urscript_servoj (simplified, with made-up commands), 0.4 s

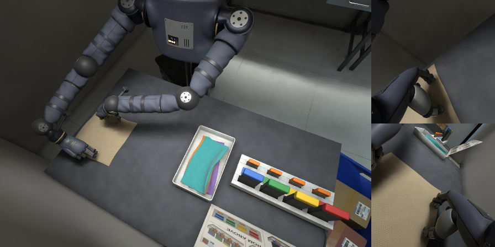R joints 60 29 -45 33 -90 83 87, 634 -298 19, 0 1 -100, 9 100 1, 56, tips 15 11 124, 24 82 125, 6 82 125, -10 40 65, -22 39 60. L joints 62 -16 -85 58 78 -51 -28, 429 -280 30, 1 -1 -100, 9 100 -1, 62, tips 15 -8 124, 24 -85 125, 6 -85 125, -10 -40 66, -21 -39 60. Torso joints 698. Base. Camera 763 309 891, -43 -22 -88, -36 93 -6
right: servoj([1.0496, 0.4981, -0.7827, 0.5775, -1.5753, 1.4559, 1.5153])
right: rq_move(106)
right: set_thumb([0.015, 0.011, 0.124])
right: set_index([0.024, 0.082, 0.125])
right: set_middle([0.006, 0.082, 0.125])
right: set_ring([-0.010, 0.040, 0.065])
right: set_little([-0.022, 0.039, 0.060])
left: servoj([1.0904, -0.2743, -1.4900, 1.0089, 1.3575, -0.8961, -0.4956])
left: rq_move(90)
left: set_thumb([0.015, -0.008, 0.124])
left: set_index([0.024, -0.085, 0.125])
left: set_middle([0.006, -0.085, 0.125])
left: set_ring([-0.010, -0.040, 0.066])
left: set_little([-0.021, -0.039, 0.060])
set_torso([0.698])
set_base([0.000, 0.000, 0.0000])

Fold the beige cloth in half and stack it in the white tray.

right: servoj([1.0564, 0.4770, -0.7861, 0.5242, -1.5768, 1.4469, 1.4810])
right: set_ring([-0.010, 0.040, 0.066])
right: set_little([-0.021, 0.039, 0.059])
left: servoj([1.0861, -0.2789, -1.4893, 0.9951, 1.3607, -0.8944, -0.5077])
